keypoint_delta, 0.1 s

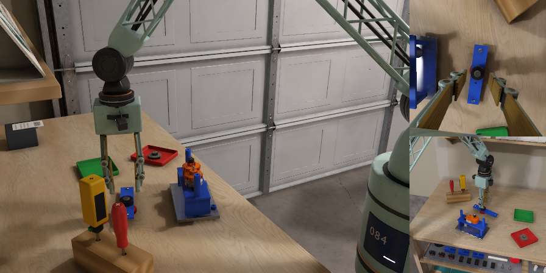R -227 528 972, 0 100 0, -98 0 -18, 58. Camera 1482, 0 37 93, 100 0 0

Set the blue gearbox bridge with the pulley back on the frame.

R501507500500500500500500500
